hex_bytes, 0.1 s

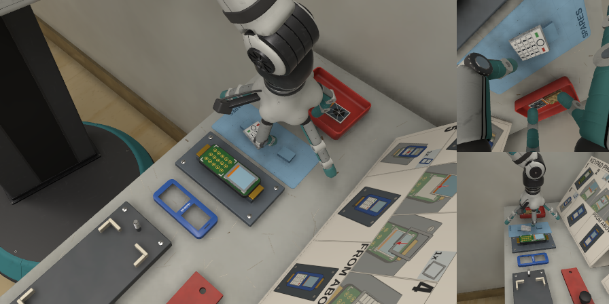R 119 612 444, 19 96 22, 64 -29 71, 78, tips 0 -47 147, 113 -37 129, 28 38 146, -28 38 147, -113 -37 129. Camera 658, 2 85 52, 100 -2 0

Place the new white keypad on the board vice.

8027FE83B80080080081F800800800800800800800800800800800800800800800
